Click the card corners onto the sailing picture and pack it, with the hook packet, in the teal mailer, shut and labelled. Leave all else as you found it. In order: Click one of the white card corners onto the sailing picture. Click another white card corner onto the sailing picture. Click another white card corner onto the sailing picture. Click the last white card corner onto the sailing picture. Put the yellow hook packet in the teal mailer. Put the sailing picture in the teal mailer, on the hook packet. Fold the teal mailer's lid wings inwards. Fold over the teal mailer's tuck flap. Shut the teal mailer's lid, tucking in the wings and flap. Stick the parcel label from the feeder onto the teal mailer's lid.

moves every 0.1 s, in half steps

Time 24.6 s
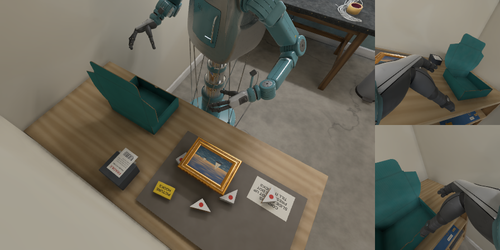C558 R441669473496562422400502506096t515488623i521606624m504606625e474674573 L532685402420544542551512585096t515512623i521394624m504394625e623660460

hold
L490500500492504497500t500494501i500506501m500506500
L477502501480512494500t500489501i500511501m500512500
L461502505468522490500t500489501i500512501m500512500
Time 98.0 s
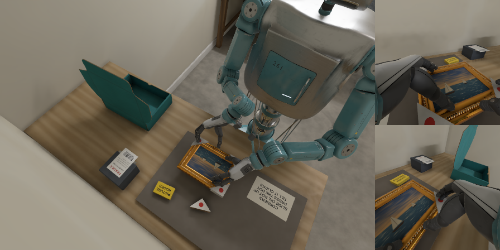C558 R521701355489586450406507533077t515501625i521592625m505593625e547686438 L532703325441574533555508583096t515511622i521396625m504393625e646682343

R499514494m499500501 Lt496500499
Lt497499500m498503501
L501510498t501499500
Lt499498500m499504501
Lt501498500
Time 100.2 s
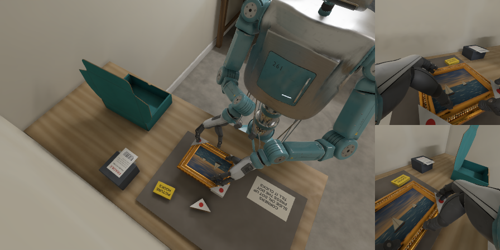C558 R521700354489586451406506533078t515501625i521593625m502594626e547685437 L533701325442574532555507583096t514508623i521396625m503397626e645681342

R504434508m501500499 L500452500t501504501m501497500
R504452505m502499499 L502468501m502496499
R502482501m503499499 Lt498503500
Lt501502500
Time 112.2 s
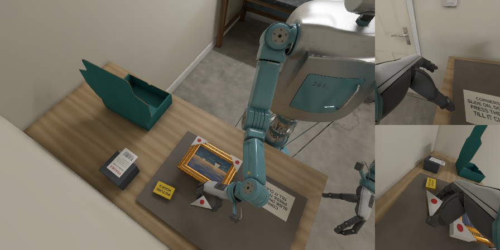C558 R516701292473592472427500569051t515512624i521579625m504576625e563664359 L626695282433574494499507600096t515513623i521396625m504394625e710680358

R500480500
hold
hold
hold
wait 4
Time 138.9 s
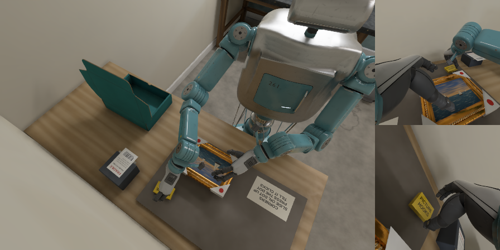C558 R474710308465593513460497408075t515502624i521591625m504592625e506672396 L532687325441574532555507583096t515512623i521396625m504393625e632690355

hold
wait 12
R501516498
R499530497
R500536500
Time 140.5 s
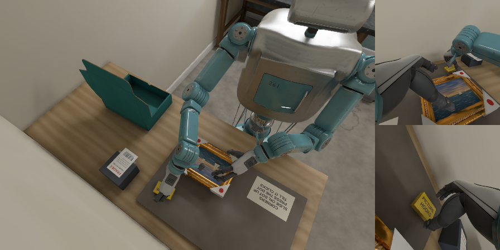C558 R474713307465593513460497408075t515502624i521591625m504592625e507673396 L532687325441574532555507583096t515512623i521396625m504393625e632690355

R500530500500502500500
R500528500
R500524500
hold
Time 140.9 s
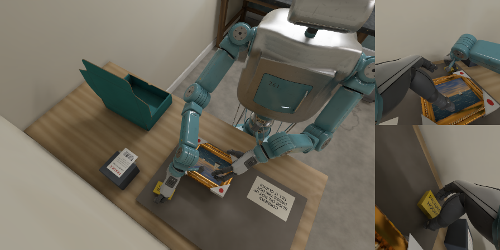C558 R474719307465593513459497409075t515502624i521591625m504592625e509674396 L532687325441574532555507583096t515512623i521396625m504393625e632690355

R500504500
hold
R500500500
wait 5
Rt500502500i500498500m500499500
Rt500507500i500493500m500493500
Rt500513500i500487500m500488500
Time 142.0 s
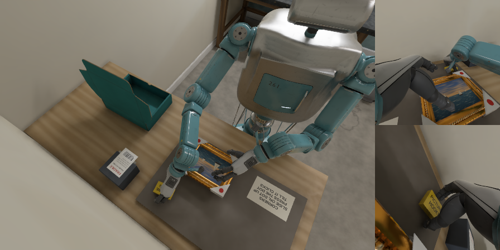C558 R474720308465593513459497409071t515504624i521589625m504590625e509674396 L532687325441574532555507583096t515512623i521396625m504393625e632690355

Rt500512500i500487500m500488500
Rt500511500i500488500m500488500
Rt500510500i500489500m500488500
Rt500499500i501500500m500500499
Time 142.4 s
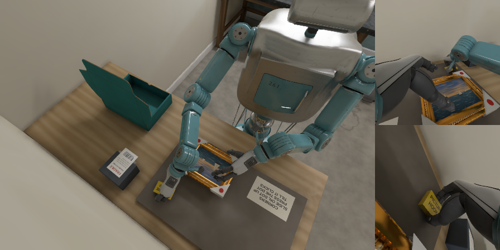C558 R474720308465593513459497409047t515515624i521577625m504577626e509674396 L532687325441574532555507583096t515512623i521396625m504393625e632690355

Rt500503499i500499499m500501499
Rt501507499i500498499
Rm500499499
Rt501508500i500494500m500496500
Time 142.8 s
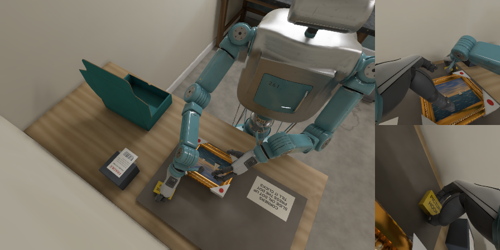C558 R474720308465593513459497409047t515516624i521577625m504578625e509674396 L532687325441574532555507583096t515512623i521396625m504393625e632690355

hold
Rm500496500
hold
Rt500508499
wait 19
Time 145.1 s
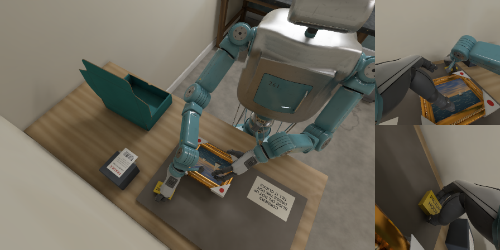C558 R474719308465593513459497409046t515516625i521576626m504577625e509674396 L532687325441574532555507583096t515512623i521396625m504393625e632690355

hold
hold
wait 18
R500492500
R500478500
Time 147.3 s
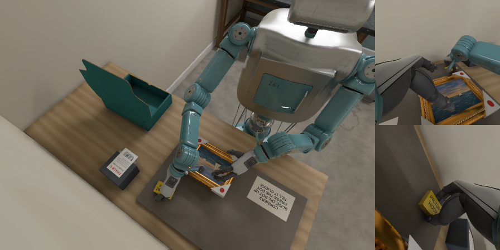C558 R474719308465593513459497409046t515516625i521576626m504577625e509674396 L532687325441574532555507583096t515512623i521396625m504393625e632690355

R499442504
R502414518
R505408549
R509418583e448500566
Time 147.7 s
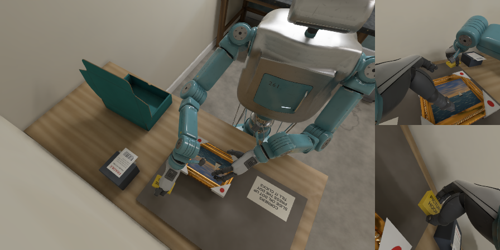C558 R474704312465593513459497409046t515516625i521576626m504577625e503673400 L532687325441574532555507583096t515512623i521396625m504393625e632690355

R510424603501502498500e444500578
R510424606
R511426604
R511426604
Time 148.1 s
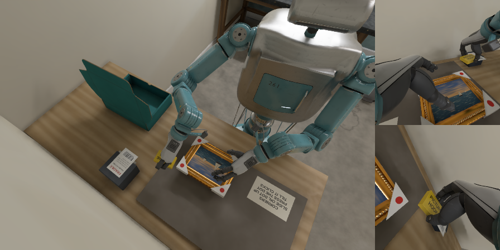C558 R477688333465593512459497409046t515516625i521576626m504577625e493672415 L532687325441574532555507583096t515512623i521396625m504393625e632690355

R510428606
R510428606503502499500
R510428606503504499500e465462566
R506432608e454432585
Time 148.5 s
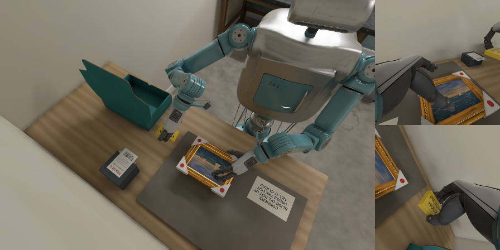C558 R479673355465593513458497409046t515516625i521576626m504577625e486667429 L532687325441574532555507583096t515512623i521396625m504393625e632690355

R493444614501504498500e453400623
R482462616
R480480593501504498500
R485492562
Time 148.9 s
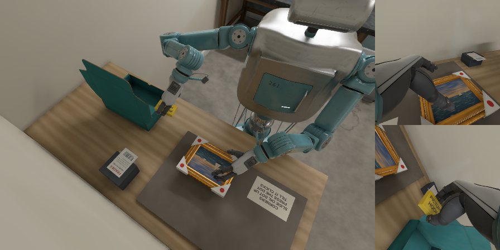C558 R476665377465593514456497410046t515516625i521576626m504577625e480648455 L532687325441574532555507583096t515512623i521396625m504393625e632690355

R485496540e513370591
R484498542e530354588
R484498549500502500500e540382576
R473498569e561398585
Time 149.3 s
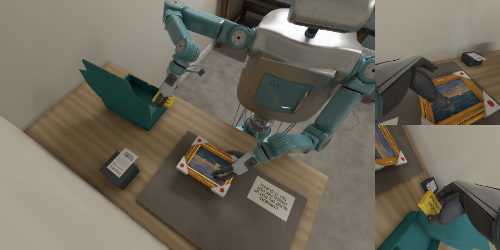C558 R473664386465593514455497411046t515516625i521576626m504577625e485623473 L532687325441574532555507583096t515512623i521396625m504393625e632690355

R463502593501504498500e585400596
R457500613
R455498619498504499500
R455498619498504499500
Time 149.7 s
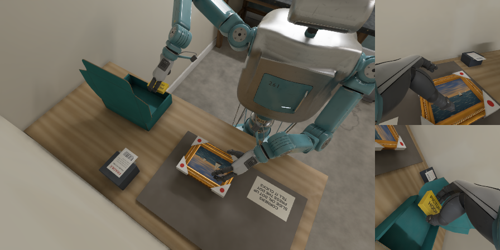C558 R465665408466593515453497412046t515516625i521576626m504577625e504605492 L532687325441574532555507583096t515512623i521396625m504393625e632690355

R454500618500504500500 L500500500
R445514606502504501500
R433534585502506501500t502508499i499495499
R424560545
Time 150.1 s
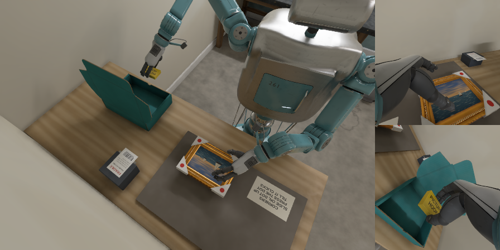C558 R454668430466593516450497413046t515516625i521576626m504577625e518603501 L532687325441574532555507583096t515512623i521396625m504393625e632690355

R421580499500504500500
R420592468
R424594456
R434596458502502501500t499508499
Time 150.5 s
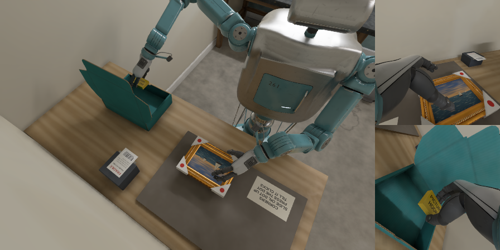C558 R437685427467593516449497414046t517516625i520576625m504576625e503612494 L532687325441574532555507583096t515512623i521396625m504393625e632690355

R450598466
R470598477
R489596488
R499588494
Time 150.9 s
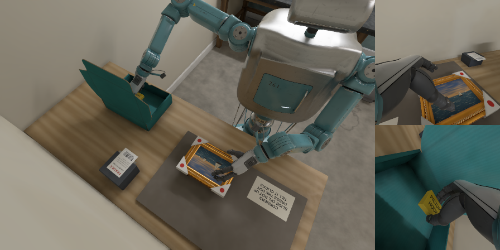C558 R430706422467593518448498414046t516516624i520576625m504576625e492624486 L532687325441574532555507583096t515512623i521396625m504393625e632690355

R502576497
R501560498
R501546498
R499532497
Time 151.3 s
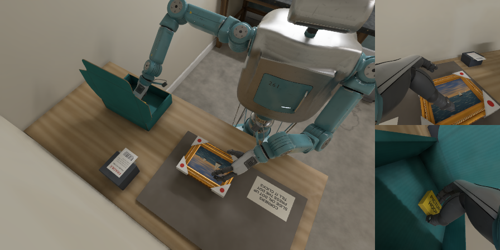C558 R430719422467593517448497414046t516516624i520576625m504576625e489630482 L532687325441574532555507583096t515512623i521396625m504393625e632690355

R501520498
R500510500
hold
hold
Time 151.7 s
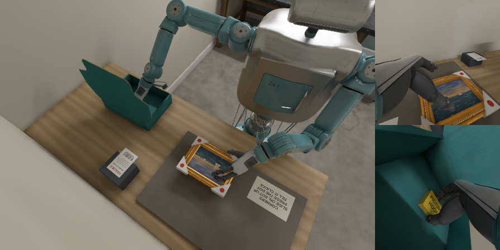C558 R430722422467593517448497414046t515516624i520576625m504576625e488631481 L532687325441574532555507583096t515512623i521396625m504393625e632690355

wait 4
Rt500504500i500497500m500499500
Rt501500500i500500501m500499500
Rt500499500i500501500m500501500
Rt500498500i500502500m500502500
Rt500498500i500503500m500503500
Rt500497500i500503500m500503500
Rt500494500i500510500m500508500
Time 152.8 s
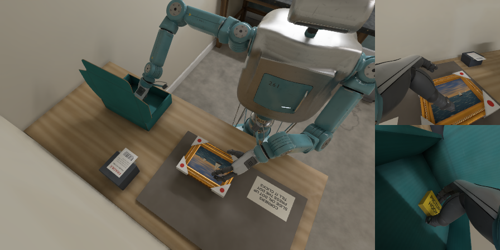C558 R430722422467593517448497414051t515512625i520578626m504579626e488631482 L532687325441574532555507583096t515512623i521396625m504393625e632690355

Rt500495500i501511500
Ri501510500
Ri501506499
Ri501503499
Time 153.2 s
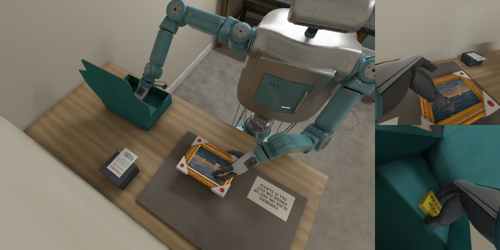C558 R430722422467593517448497414065t515508625i521589625m504586626e488631481 L532687325441574532555507583096t515512623i521396625m504393625e632690355

Ri500498500
Ri500496501
hold
Ri500497500
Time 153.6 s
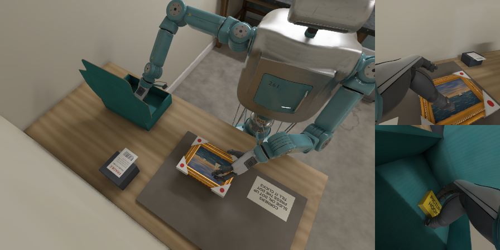C558 R430722422467593517448497414065t515507625i521588626m504586626e488631481 L532687325441574532555507583096t515512623i521396625m504393625e632690355

Rt500503500i500499500m500499500
Rt500507500i500497500m500497500
Rt500500499i500499500m500500499
Rt500498500m500501500
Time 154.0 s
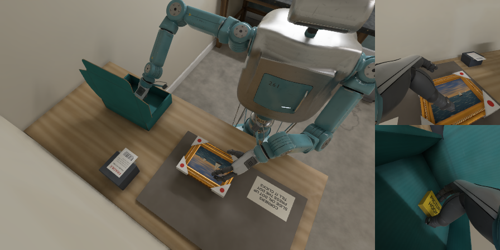C558 R430722422467593517448497414059t515511624i521586626m504584625e488631481 L532687325441574532555507583096t515512623i521396625m504393625e632690355

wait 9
Ri500501500
hold
hold
hold
Ri501501499
hold
hold
Ri500500501
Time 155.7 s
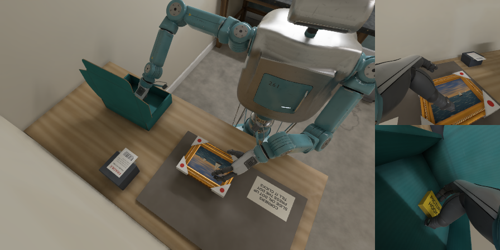C558 R430722422467593517448497414064t515507625i522587625m504586626e488631481 L532687325441574532555507583096t515512623i521396625m504393625e632690355

Ri499499501
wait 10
Ri501500500
hold
hold
R502478501
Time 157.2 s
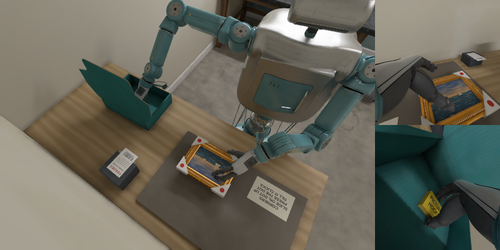C558 R430722422467593517448497414064t515507625i521586626m504586626e488631482 L532687325441574532555507583096t515512623i521396625m504393625e632690355

R502454501500502500500
R500430500
R500416500
R500408500i499500500e523460523
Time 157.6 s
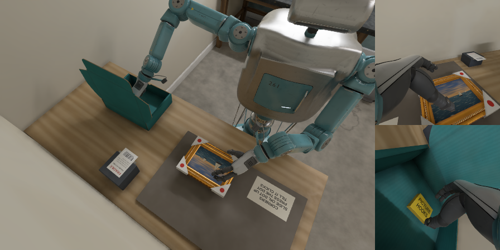C558 R430711422467593517447497415064t515507625i522586626m504586626e491625485 L532687325441574532555507583096t515512623i521396625m504393625e632690355

R500414500e521466519
R500444500
hold
hold
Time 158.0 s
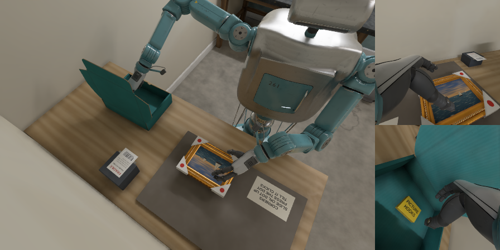C558 R431697422467593518448497415064t515507625i521586626m504586626e495620488 L532687325441574532555507583096t515512623i521396625m504393625e632690355

hold
hold
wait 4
R500494500 L500494500
R499484502e498472496 L500482500e497484508
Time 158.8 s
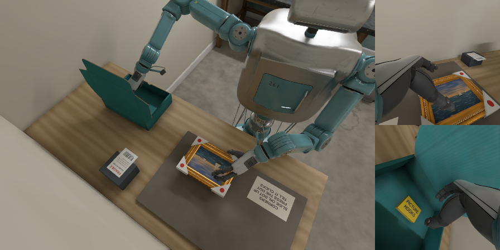C558 R430697422467593518448497415064t515507625i521586626m504586626e495620488 L532687325441574532555507583096t515512623i521396625m504393625e632690355

R501470503e497452493 L500468500e495468514
R501456503e498442496 L501456503e495456514
R500448500498500499500e499442497 L501448503e495452511
R498448499e499444497 L500448500e494450508
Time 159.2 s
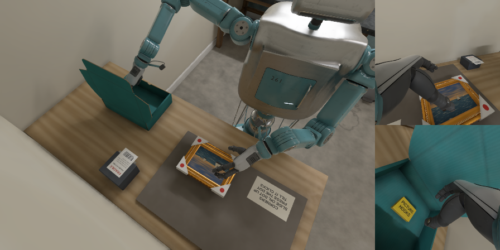C558 R430688422467593517448497415064t515507625i521586626m504586626e494609487 L532678325441574532555507583096t515512623i521396625m504393625e631682357

R500454500e498450499 L500454500e497452508
R501458498e498456499 L500460500e500454507
R500458500e497456501 L500458500e500454507
R500458500e498456499 L500458500e499454509
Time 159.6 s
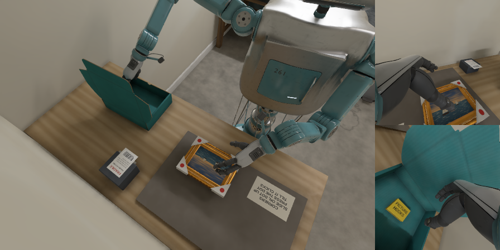C558 R430678422467593517447497415064t515507625i521586626m504586626e494599487 L532668325441574532555507583096t515512623i521396625m504393625e630672358

R500458500e498454499 L500456500e499454509
R500458500e498456499 L501458498e500454507
R500458500e498456499 L499460497e500454507
R500460500e498456499 L498460499e499454509
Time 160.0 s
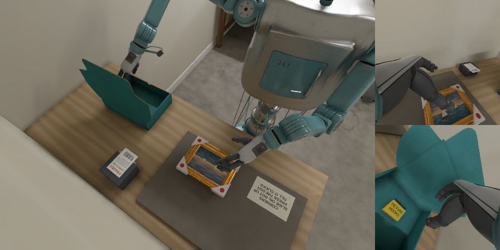C558 R430669422467593517447497415064t515507625i521586626m504586626e494589487 L532660325441574532555507583096t515512623i521396625m504393625e630662360

R500458500e498454496 L499458502e499454509
R500462500e496456495 L500464500e500456510
R500474500e495464494 L501476498e500464510
Re496480495 Le499482509
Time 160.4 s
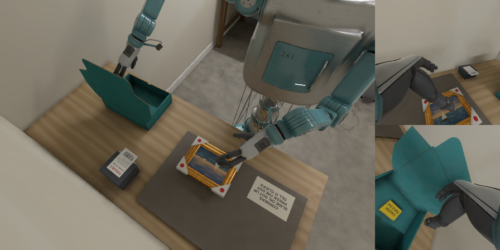C558 R430662422467593517447497415064t515507625i521586626m504586626e493580486 L532653325441574532555507583096t515512623i521396625m504393625e630653362

hold
hold
hold
hold
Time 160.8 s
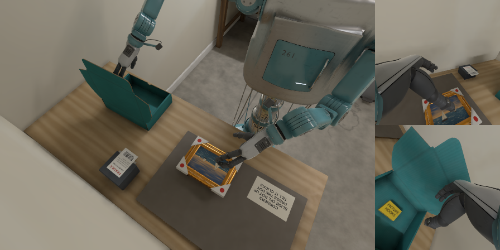C558 R430662422467593517448497415064t515507625i521586626m504586626e493580486 L532652325441574532555507583096t515512623i521396625m504393625e630653362

R500498500
hold
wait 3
B500496497
B498484488
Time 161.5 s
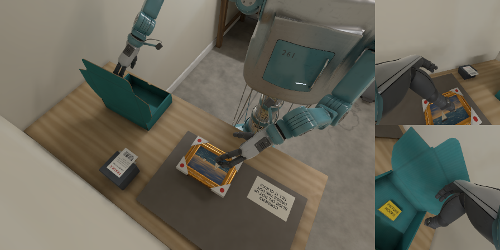C558 R430662422467593517447497415064t515507625i521586626m504586626e493580486 L532652325441574532555507583096t515512623i521396625m504393625e629653363

B496468477
B495454468
B494447462
B493446461
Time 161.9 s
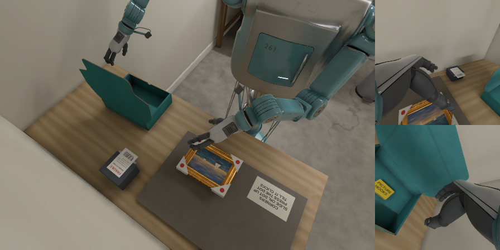C558 R414662449469593520440497420064t515507625i521586626m504586626e482580506 L506652342445574537562507578096t515512623i521396625m504393625e607653371

B494451465
B495461472
B497476482
R503498495502500501500 B499491493
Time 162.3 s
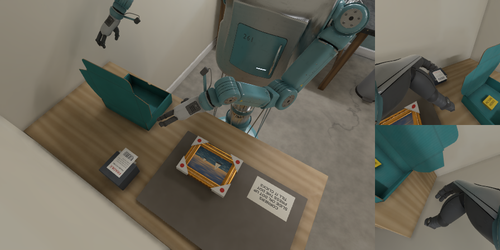C558 R401662474471593522433497425064t515507625i521586626m504586626e474580527 L485652361448575542568507573096t515512623i521396625m504393625e587653381

hold
hold
hold
hold
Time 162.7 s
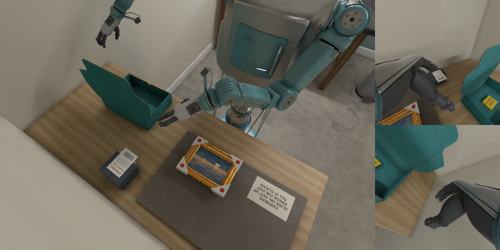C558 R402662475470593523433497426064t515507625i521586626m504586626e474580526 L485652361448574542569507572096t515512623i521396625m504393625e587653380

hold
hold
hold
hold
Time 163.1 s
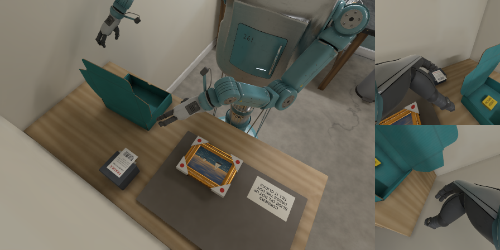C558 R401662475470593523433497426064t515507625i521586626m504586626e474580526 L484652361448574542569507572096t515512623i521396625m504393625e587653381

hold
hold
hold
hold
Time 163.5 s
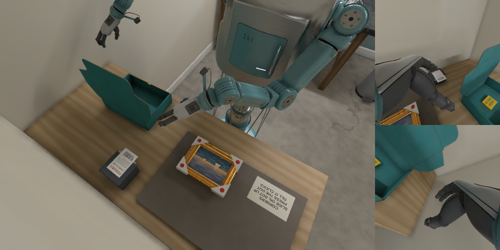C558 R401662475470593523433497426064t515507625i521586626m504586626e474580527 L484652361448574542569507572096t515512623i521396625m504393625e587653381

hold
hold
hold
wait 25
R519498476493506496500 L518498505507496497500e513506492
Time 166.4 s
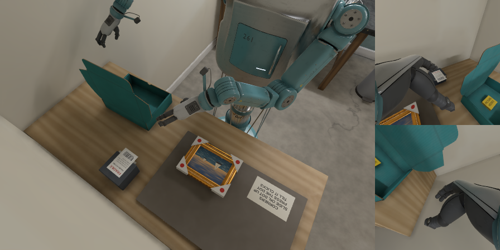C558 R401662475471593523433497426064t515507625i521586626m504586626e474580527 L484652361448574542569507572096t515512623i521396625m504393625e587653381

R538494451486512488500 L538496509516490494500e526510484
R558490426478520483500 L551494510521486490500e533512479
R568488413475524480500 L555496508524486490500e535510478
R573492407474526478500 L559498509527484489500e541508472
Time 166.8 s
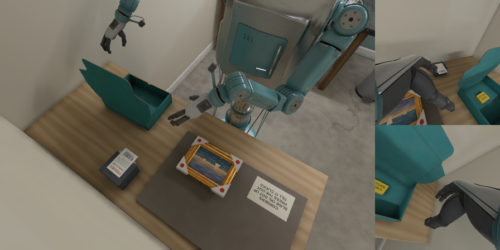C558 R412660461483598513424495436064t515507625i521586626m504586626e473583527 L493651363448571547562493578096t515512623i521396625m504393625e593655377

R574494405474526475500 L563498507529480486500e545504465
R575498404474526475500 L562500501530480484500e546498461
R575500404476526474500 L559504494531478487500e547494459
R574502405477526473500 L556508489531478487500e549492460
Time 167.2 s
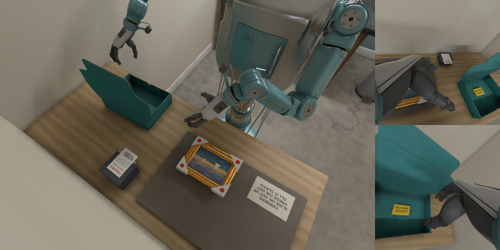C558 R431660438504600494411501454064t515507625i521586626m504586626e468591522 L508651364446565554546468583096t515512623i521396625m504393625e603655369

R574504405479528471500 L553510485529478486500e549488460
R574506405479528471500 L550512483529478486500e544488467
R574508405480526469500 L548514479526476486500e534498482
R574510405483526469500 L546516475526474486500e525506495
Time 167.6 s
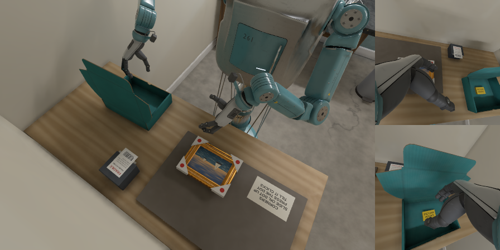C558 R447661418522595477406515471064t515507625i521586626m504586626e461604511 L518653360443559557528448581096t515512623i521396625m504393625e612654363

R574512405486526467500 L542518473526474486500
R574512405488528465500 L540520469526474486500
R574514405489526466500 L540524466526474486500
R574518405492526466500 L537526463525474485500
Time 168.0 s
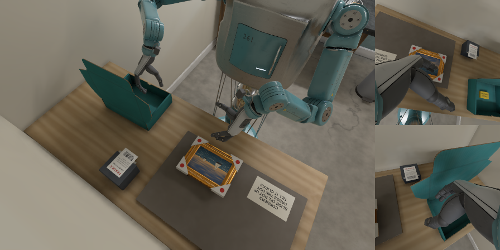C558 R463663397539585464408536487064t515507625i521586626m504586626e458619493 L526658353437554556507432573096t515512623i521396625m504393625e616656364

R575518404493524464500 L534528460525474485500
R575520404496524463500e514548401 L532528456523472487500
R574520405498524464500 L530530453523472487500
R574522405499522466500 L528532449522472486500
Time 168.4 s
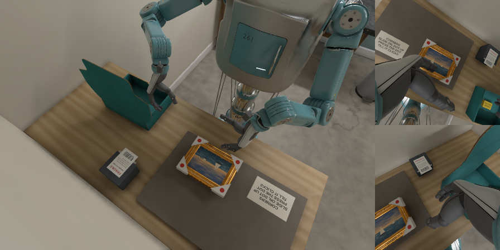C558 R479667377552572454419559501064t515507625i521586626m504586626e460630472 L533664344431550553486420559096t515512623i521396625m504393625e619656364

R575524404502520465500 L524536446522472486500
R575526404506518466500 L519538440519472486500
R574528405509518465500 L514540437519472486500
R574530405511516466500 L510536442516476487500
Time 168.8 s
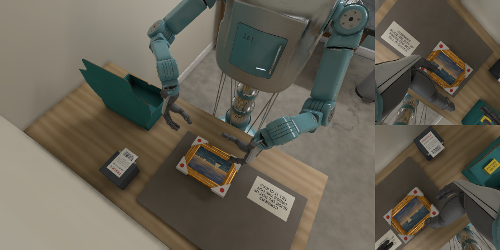C558 R495672357563560450438577515064t515507625i521586626m504586626e470637451 L536672331427550546468415542096t515512623i521396625m504393625e618654362

R572530409511514466500e561506406 L508532450514480490500
R559524424509512472500e553498422 L505526457510482492500
R541520446508510481500 L504520466507486493500
R522510471 L502512482503492495500
